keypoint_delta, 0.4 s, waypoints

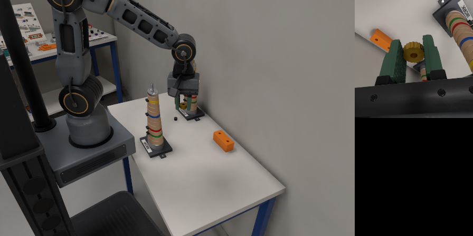R 20 439 730, 0 100 0, -99 1 12, 26. Base. Camera 723, 0 56 83, 100 0 0

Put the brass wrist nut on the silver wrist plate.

R421434589471499514524499491 B500500500
